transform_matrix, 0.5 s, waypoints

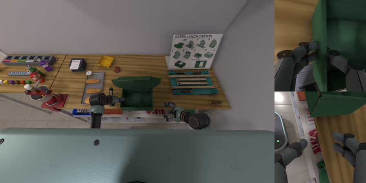R 316 -193 109, 45 40 -80, 89 -20 40, 47, tips 0 -33 145, 12 31 147, -12 32 146. L 409 121 72, 37 -40 -84, -9 -91 40, 5, tips 0 11 145, 12 -10 146, -12 -11 146. Base. Head 1 62. Camera 115 -1 760, 47 1 -88, 1 -100 0
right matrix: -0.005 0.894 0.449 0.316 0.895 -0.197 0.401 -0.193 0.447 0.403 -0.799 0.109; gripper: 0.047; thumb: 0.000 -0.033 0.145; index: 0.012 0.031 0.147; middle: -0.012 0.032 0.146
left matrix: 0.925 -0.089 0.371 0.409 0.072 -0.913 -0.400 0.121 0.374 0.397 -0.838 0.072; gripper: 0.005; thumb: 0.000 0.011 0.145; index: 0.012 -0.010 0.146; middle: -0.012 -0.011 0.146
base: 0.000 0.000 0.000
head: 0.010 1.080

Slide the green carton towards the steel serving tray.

right matrix: -0.005 0.894 0.449 0.317 0.895 -0.196 0.400 -0.191 0.446 0.404 -0.799 0.110; gripper: 0.048; index: 0.012 0.031 0.146
left matrix: 0.920 -0.073 0.384 0.447 0.078 -0.928 -0.364 0.200 0.383 0.366 -0.848 0.073; gripper: 0.000; thumb: 0.000 -0.012 0.132; index: 0.012 0.008 0.138; middle: -0.012 0.010 0.137
